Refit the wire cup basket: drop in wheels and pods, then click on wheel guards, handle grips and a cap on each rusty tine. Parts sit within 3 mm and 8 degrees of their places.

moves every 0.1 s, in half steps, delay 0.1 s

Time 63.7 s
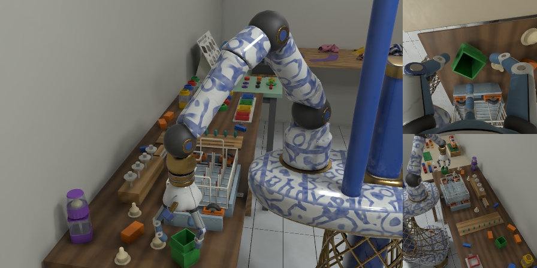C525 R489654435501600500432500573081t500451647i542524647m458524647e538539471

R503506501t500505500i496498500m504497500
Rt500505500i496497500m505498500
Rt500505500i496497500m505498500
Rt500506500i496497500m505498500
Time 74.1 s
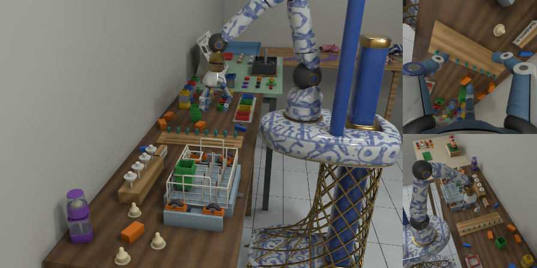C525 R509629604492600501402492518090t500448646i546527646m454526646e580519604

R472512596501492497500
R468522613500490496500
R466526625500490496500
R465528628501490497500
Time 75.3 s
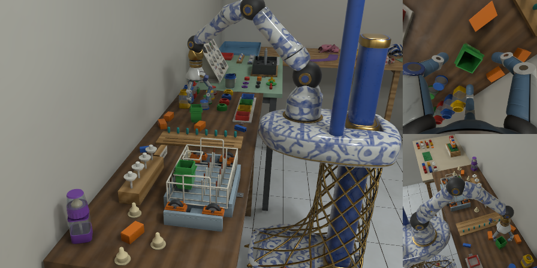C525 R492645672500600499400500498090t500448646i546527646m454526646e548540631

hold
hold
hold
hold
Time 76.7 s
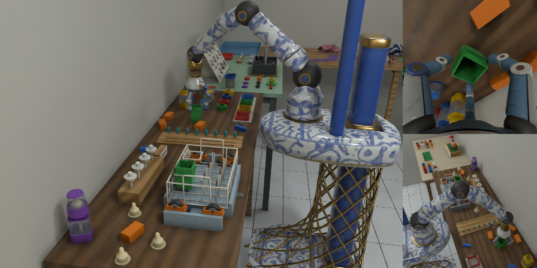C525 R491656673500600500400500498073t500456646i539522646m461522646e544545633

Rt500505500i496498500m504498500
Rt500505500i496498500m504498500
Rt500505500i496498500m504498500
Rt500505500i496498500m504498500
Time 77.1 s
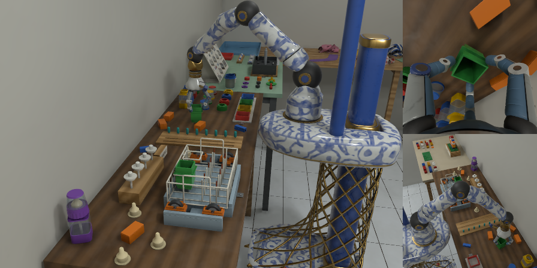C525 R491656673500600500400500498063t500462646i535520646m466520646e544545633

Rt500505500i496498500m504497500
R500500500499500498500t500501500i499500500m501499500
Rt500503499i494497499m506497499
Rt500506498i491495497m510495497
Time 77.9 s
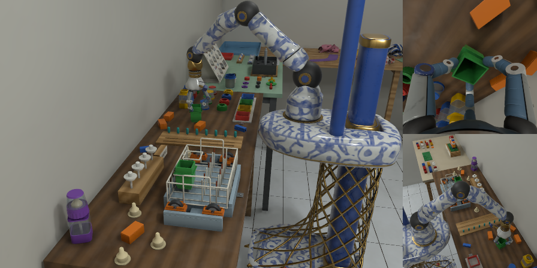C525 R491656673500600500400500498053t500468646i532518646m469517646e544545633

R499478498t500510497m514493496
R501454493
R501436469
R501428442500502500500
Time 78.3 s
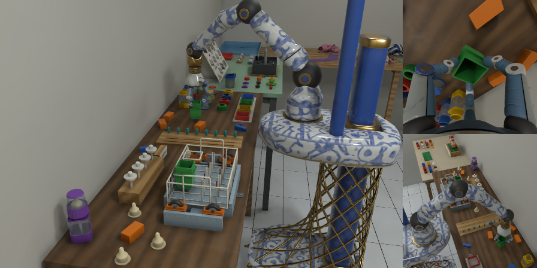C525 R491647670500600500400500498053t500468646i531518646m469517646e547540630

R501438412500504500500
R502454386499506498500
R500466375499506498500
R501472373499504498500
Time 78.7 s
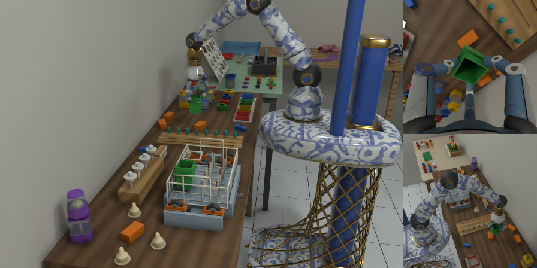C525 R491636647500600500400500502053t500468646i531518646m469517646e555531618

R502476374499504498500
R501476373499506498500
R501474373500506500500
R502474374498506501500
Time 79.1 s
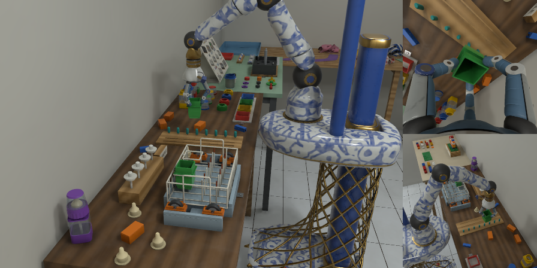C525 R491631623501600501400501505053t500469646i531518646m469517646e559528609

R503474372497506499500
R501474373499504498500i485493496m515494496
R499474374500504500500e509500456
R501474373498506501500e507502455
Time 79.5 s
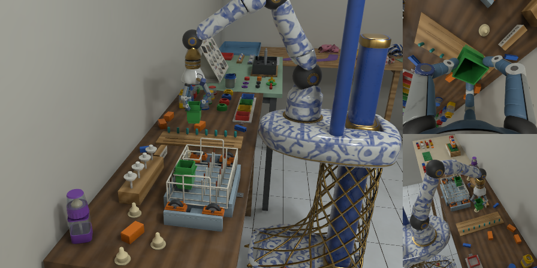C525 R491625591500600501400500510053t500469646i531518646m470518646e564526598

R502476374497506499500
R502476374497504499500
R500476375498504501500
R501474373500506500500
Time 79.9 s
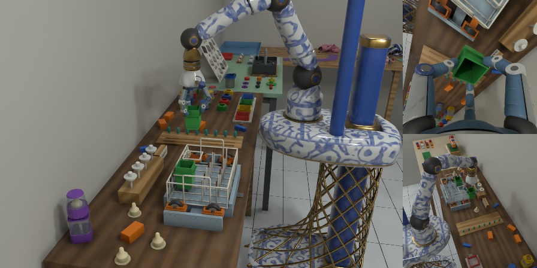C525 R491620564500600500401500514053t500469646i532518646m470518646e563528588

R503478372499506498500
R501488377497504499500
R502512395498504501500
R502536418498504501500
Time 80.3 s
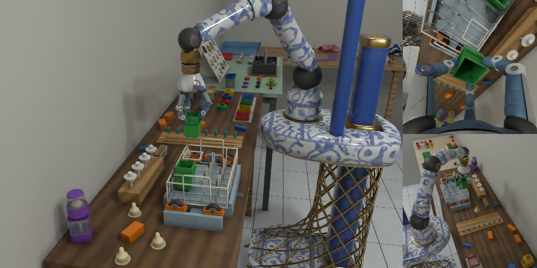C525 R491618538500600501402500518053t500469646i532518646m470518646e559534577

R499548454
R500544484
R500526500
R501508502
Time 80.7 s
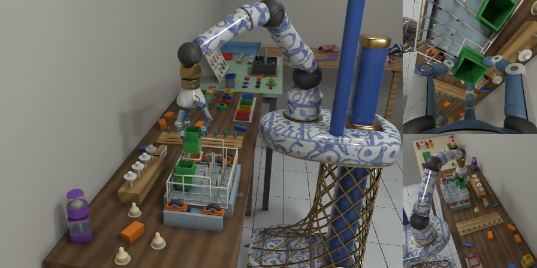C525 R491626531500600500402500519053t500469646i532518646m470518646e556538573

hold
hold
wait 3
R499498503t500508498i484494496m515494496
hold
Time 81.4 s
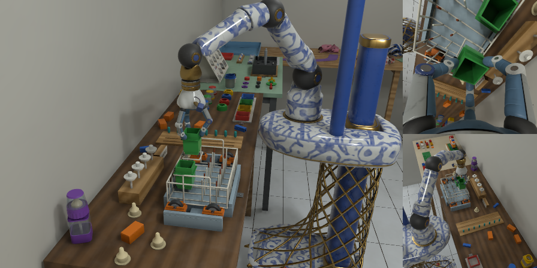C525 R491627532500600500402500519053t500469646i531518646m470518646e556538573

hold
hold
R503510498502500503500
R506522494503500505500
R504526495503500505500
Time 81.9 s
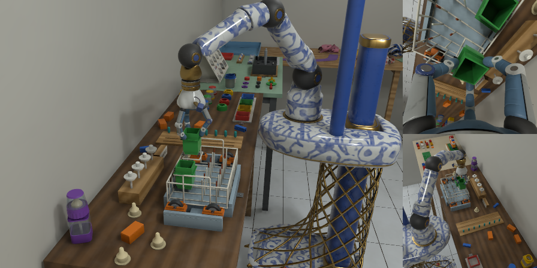C525 R492628531499600500402499519053t500469646i531518646m469518646e557538572

R502526499
R501528502
R500530500
R499536503
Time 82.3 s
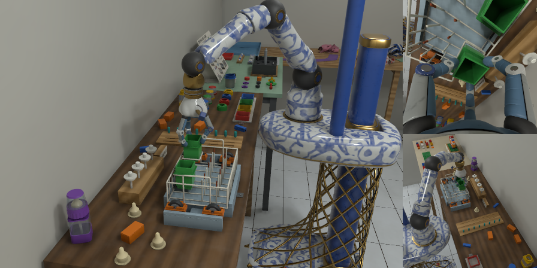C525 R492633531497600501402497518053t500469646i532518646m470518646e557539571

R499536503
R501532502
R501524502
R501512502
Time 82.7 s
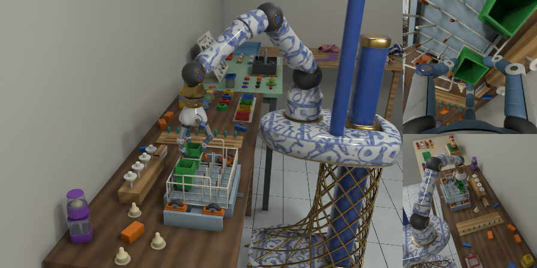C525 R492642531497600501402497518053t500469646i532518646m470518646e554542570

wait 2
R499500503t500506498i488496497m511496497
Rt500502499i496499499m504498499
Rt500499500i501500500m499500500
Rt500499500i501500500m499501500
Rt500498500i501501500m498501500
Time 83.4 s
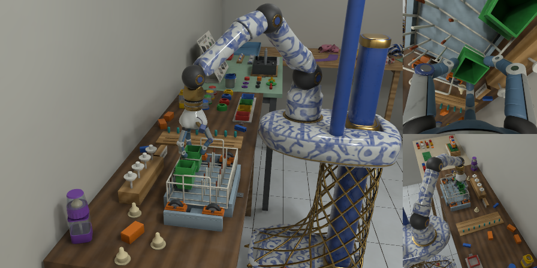C525 R492643531497600501402497518056t500467646i534519647m469519646e554542569

Rt500498500i501501500m498501500
Rt500493500i504503500m495503500
Rt500490500i506505500m494503500
hold
Ri501501500
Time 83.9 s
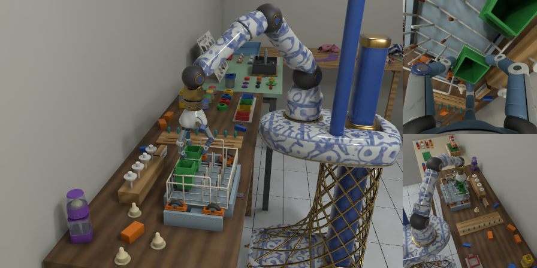C525 R492643531497600501402497518069t500459646i539522647m464522646e554542570

Ri499499500
Ri498499500
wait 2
R500476500t500494501i505503500m495503500
R501450502t500488501i510505500m490506500
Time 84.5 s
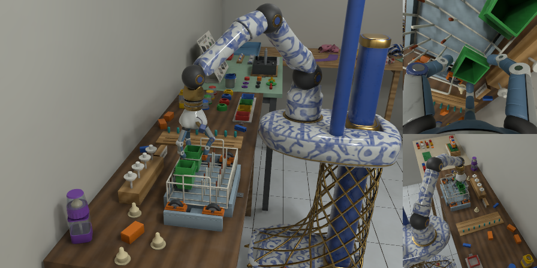C525 R492643531497600501402497518072t500456646i538522647m462522646e554542569

R501422506t500486500i512507500m488507500
R498408517
R488418553502502499500
R480442590m498501500
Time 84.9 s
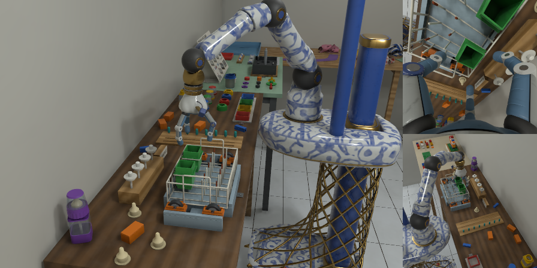C525 R491625534496600501402496519100t500442646i550529647m450529647e559535576

R475482613499502498500
R473516623499504498500
R473532626
R473534623502502499500
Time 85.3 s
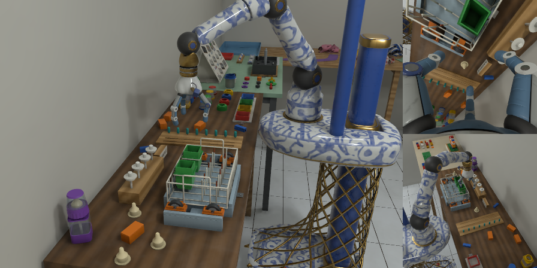C525 R487622555497600501402497521102t500441646i551529647m449530647e559531584

R473532623e482502533
R473532623500504500500e479506532
R473532623
R472532624
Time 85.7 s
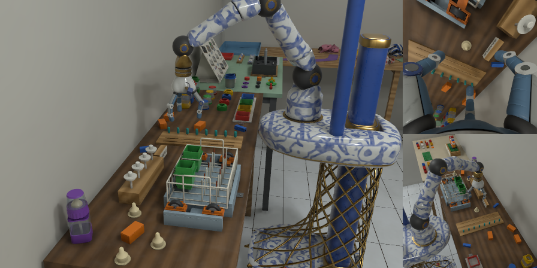C525 R481629582498600501403498522102t500441646i551529647m449530647e555532592

R473534623502502499500
R473532623502504499500
R472532624500504500500
R473534626
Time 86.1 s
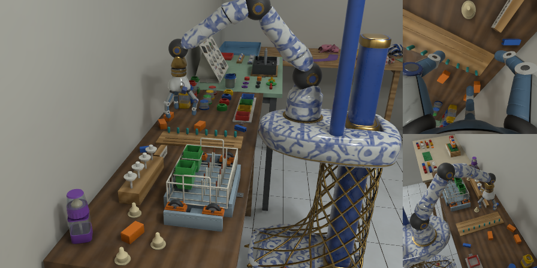C525 R476637610499600501403499524102t500441646i551529647m449530647e548536602

R473534626500502500500
R474534625500504500500
R473532623
R473532623501502502500
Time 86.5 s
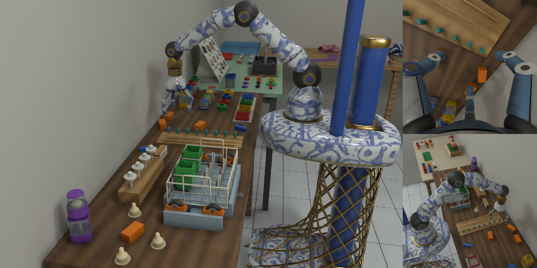C525 R470645640500600500404500526102t500441646i551529647m449530647e537547619

R474534625501502502500
R472534622501504502500
R474534612
R478534591
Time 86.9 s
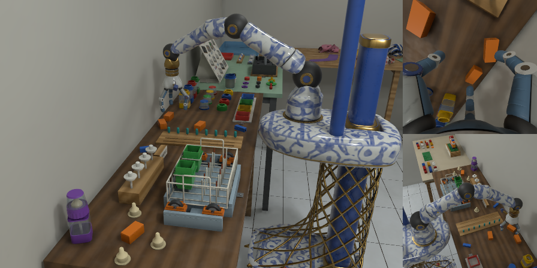C525 R465651664500600500404500528102t500441646i551529647m449530647e532559630

R483536558
R485536529
R493522511
hold
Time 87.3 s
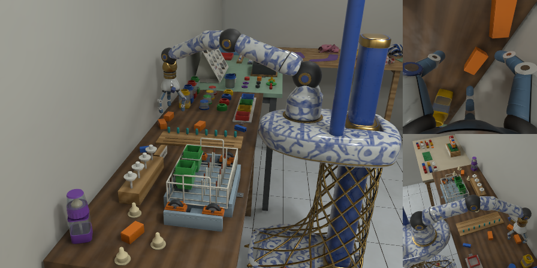C525 R461660678500600500404500528102t500441646i551530647m449530647e529574640

R499498498500502500500
hold
hold
hold
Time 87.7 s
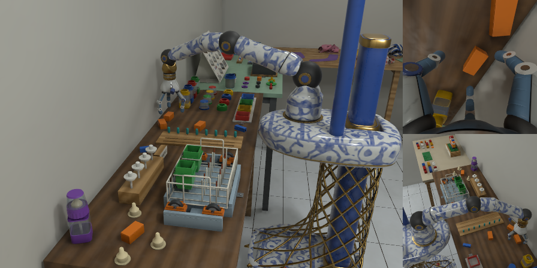C525 R461660678500600500404500529102t500441646i551529647m449530647e528574640

R500516496t500504500i498499500m502498500
R501534493t500506500i496498500m504497500
R499540494
R499534498i496497500m504498500
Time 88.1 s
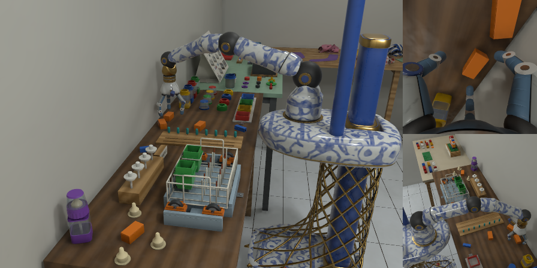C525 R461664678500600500404500529097t500445646i549529647m451528647e528576640

R502522499i496497500m504498500
Rt500501500i496497500m504498500
R500498500t500502500i496498500m504497500
Rt500505500i496498500m504497500
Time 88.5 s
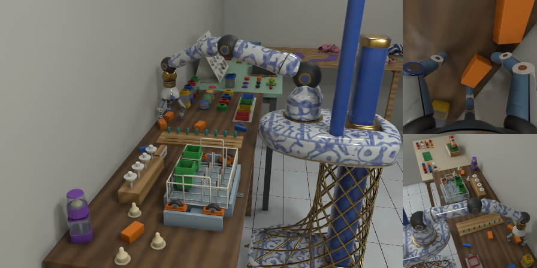C525 R461669677500600500404500529087t500447646i544525647m456525647e527578640

Rt500505500i496498500m504498500
Rt500505500i496498500m504498500
Rt500505500i496498500m504498500
Rt500505500i496498500m504498500
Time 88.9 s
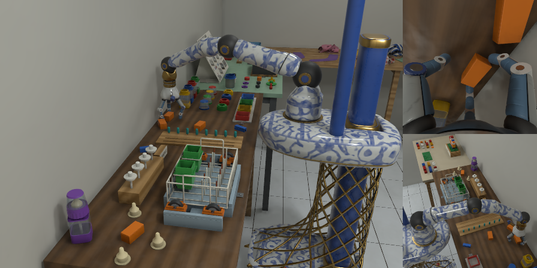C525 R461669677500600500404500529077t500453646i540523647m460523647e527578640

Rt500505500i496497500m504498500
Rt500505500i496497500m504498500
Rt500505500i500501500m500501500
Rt500505500i500501500m500501500
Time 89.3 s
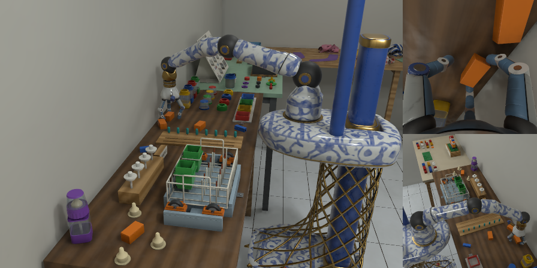C525 R461669677500600500404500529068t500459646i537520647m463521647e527578640

Rt500505500
Rt500505500
Rt500505500
Rt500504500
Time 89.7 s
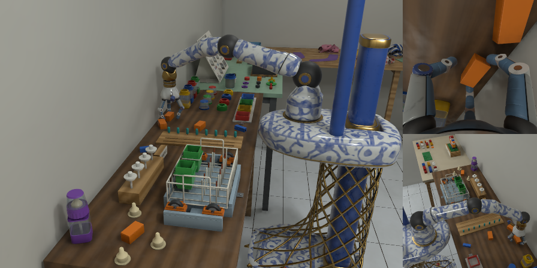C525 R461669677500600500404500529065t500465646i538521647m462522647e527578640

Rt500504500
Rt500504500
Rt500504500
Rt500504500
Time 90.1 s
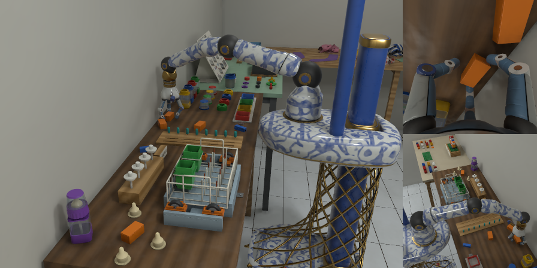C525 R461669677500600500404500529061t500471646i538521647m462522647e527578640

Rt500504500
Rt500504500
Rt500504500
Rt500504500
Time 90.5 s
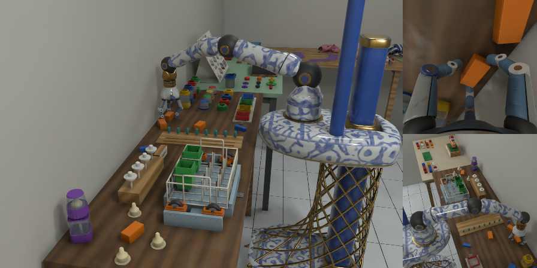C525 R461669677500600500404500529058t500476646i538521647m462522647e527578640

Rt500504500
Rt500504500
Rt500504500
Rt500504500
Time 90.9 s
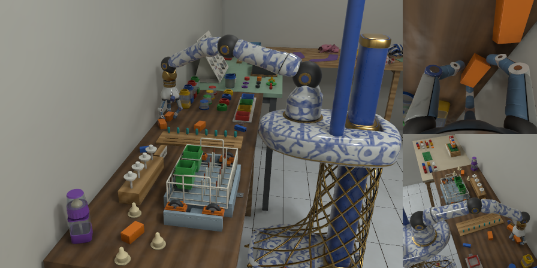C525 R461669677500600500404500529055t500481646i538521647m462522647e527578640

Rt500504500
Rt500504500
Rt500504500
Rt500504500
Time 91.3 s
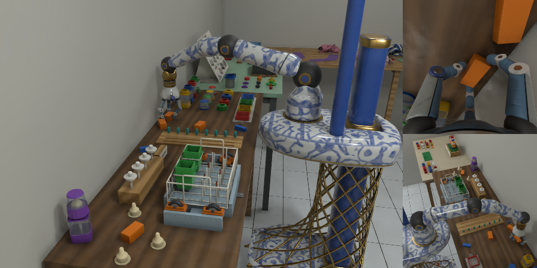C525 R461669677500600500404500529051t500486646i538521647m462522647e527578640

hold
Rt500508496i486492497m514492497
Rt500516490i473485491m527484491
Rt500523484i464480484m536479484
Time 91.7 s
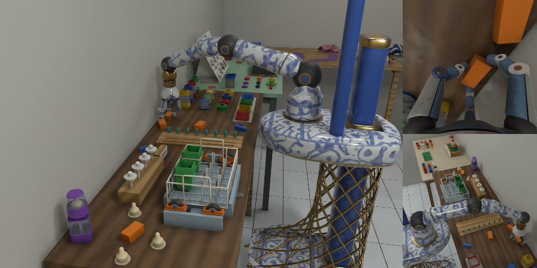C525 R461669677500600500404500529047t500490646i537521647m463521647e527578640

Rt500521485m535481484
Rt500520487
R502496499t500519488
R505478497500498500500t500518488
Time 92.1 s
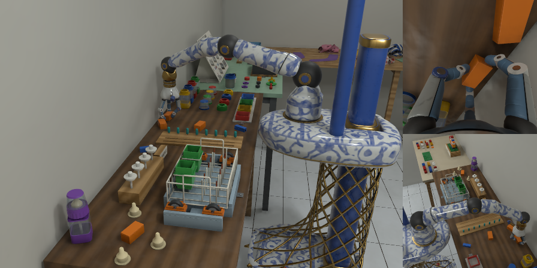C525 R461669677500600500404500529043t500492644i535520646m465520646e527578640

R513456490500496500500
R527438471500488500500
R541432447500480500500
R552446417500468500500
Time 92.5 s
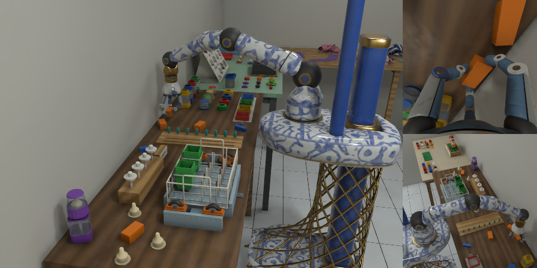C525 R465659673499600500403499523043t500492644i535519646m465520646e532562635

R559466393499458498500i465483484m535482484
R562478382499454498500
R562484382497452499500
R562486382497452499500
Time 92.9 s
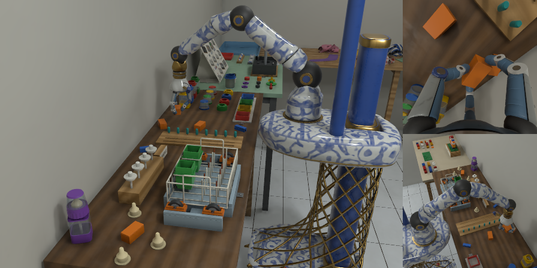C525 R475652653499600500400499497043t500492644i535520646m465520646e540546626

R561488380497452499500
R562488379499452498500
R562488382499452498500
R562488382497452499500t500517489
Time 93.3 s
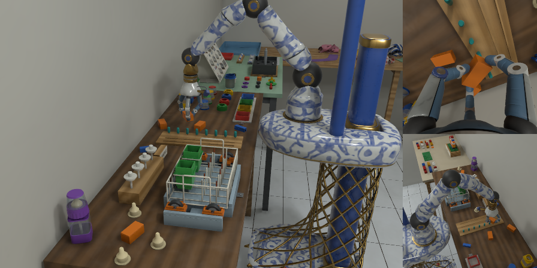C525 R490649625499600499409498458043t500492644i535520646m465520646e553532614

R560488383497452499500
R560488383498452501500
R562488382498452501500
R560486383497454499500i464484484m536483483
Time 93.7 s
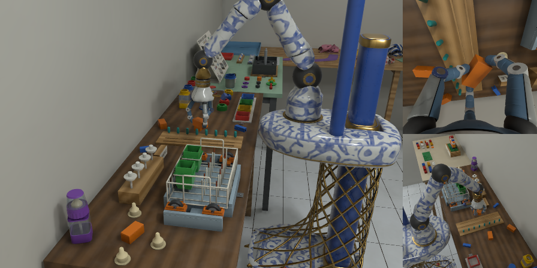C525 R503646599498600498430497429043t500492644i535520646m465520646e562526607

R560488383497452499500
R560490383498452501500
R560490383498454501500
R554500396498458501500e512498465
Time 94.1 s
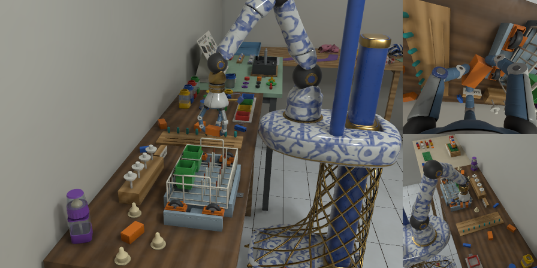C525 R514644576498600496456496410043t500492644i535520646m465520646e568524602

R544516415498464501500
R528530445497478499500
R513536474497490499500
R503524494t500517490i464484484m536484483
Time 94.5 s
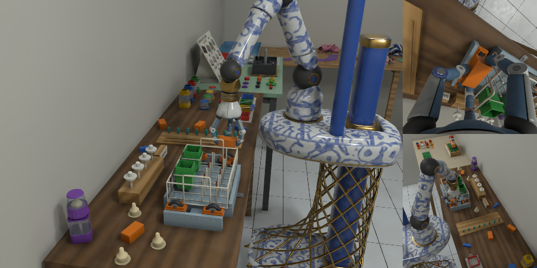C525 R524648557499600496481495402043t500492644i535520646m465520646e566525594

hold
hold
hold
hold
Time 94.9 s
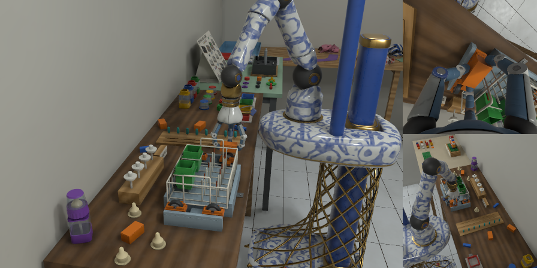C525 R524650557499600495482495402043t500492644i535520646m465520646e565526594

R500512496497502499500
R499524494495502499500t500516491
R500526496496502500500
R502524499
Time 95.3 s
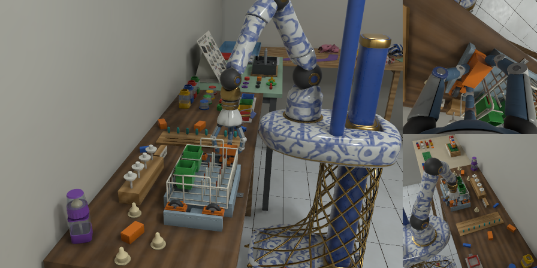C525 R524654556499600493481493402043t500492644i535520646m465520646e563527593

R503524501
R500524500
R500524500
R500528500
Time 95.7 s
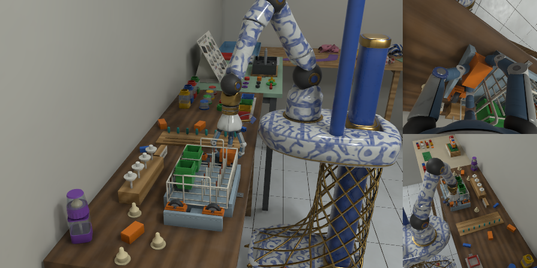C525 R524658556498600492480491402043t500492644i535520646m465520645e560529592

R500528500t500519487i467481486m533481486
hold
hold
hold
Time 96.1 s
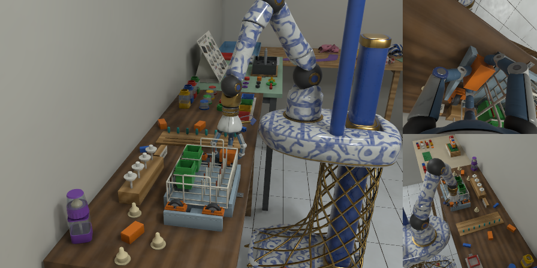C525 R524659556498600491480491402040t500496640i535518645m465519645e559529592

R500510496t500514491
R500502496
R500498496
R498494497
hold
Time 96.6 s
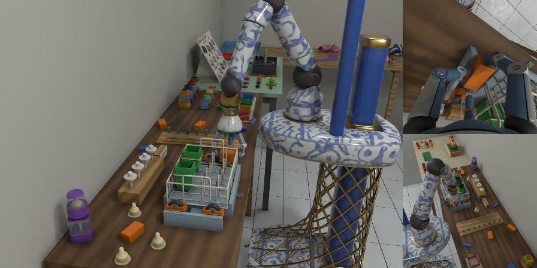C525 R524659556499600492480492402040t500496641i535517646m465519645e559529592

R499496498
hold
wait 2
Rt500508495i482491495m518491495
R500500500t500500499i499500500m501500500
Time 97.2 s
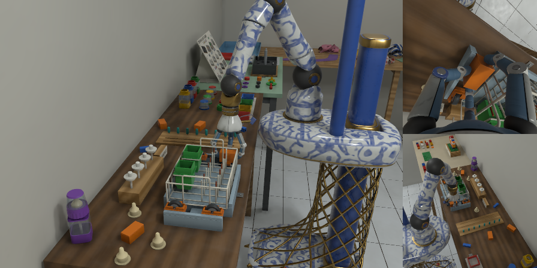C525 R524658556499600492480492402040t500495641i536517646m465519646e560529592

Rt500499500i501500500m499500500
Rt500499500i501501500m499501500
R501500502496500500500t500499500i501501500m499501500
R500500504489500501500t500498500i501501500m499501500
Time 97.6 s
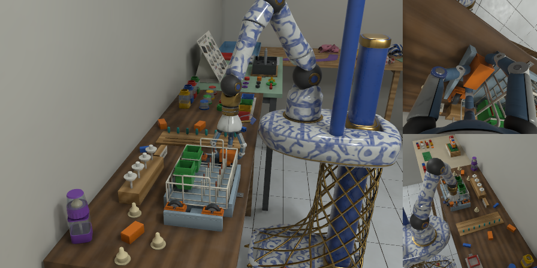C525 R524658556499600492480492402045t500493642i538518646m462520646e559529592

R500500504488500502500t500482503i506505500m493505500
R500500504489500501500t500470504i511509500m489508500
Rt500465503i514511500m486510500
R501500502t500475502i510508500m490507500
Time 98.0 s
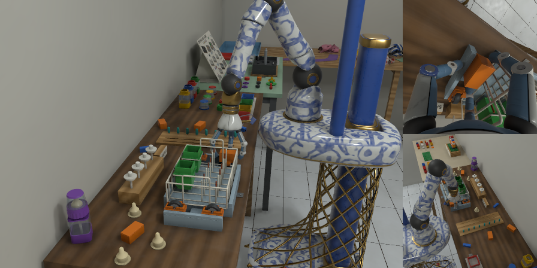C525 R524658556497599484481484403081t500464646i548527647m452527646e559529597

Ri504503500m496503500
Rt500495500i499500500m501500500
Rt500498500i497498500m502499500
Ri496498500m503498500
